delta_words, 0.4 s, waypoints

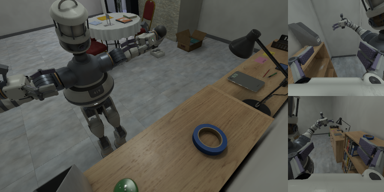R -344 314 444, 90 7 43, 43 2 -90, 120. L -82 313 661, -69 7 -72, -69 22 69, 120. Camera 494, -3 68 73, 100 4 0

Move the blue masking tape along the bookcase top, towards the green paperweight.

L right 10 down 4 near 14 tipaway 2 ccw 2 close 13
